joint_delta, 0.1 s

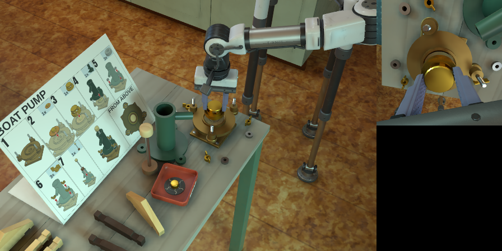R joints -31 100 99 113 84 79 -91, 651 -191 865, 0 1 -100, 16 -99 -1, 42. Torso joints 621. Camera 1557 1 1787, -65 -19 -74, -29 96 0

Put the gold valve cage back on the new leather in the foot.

R501497505500505497499490
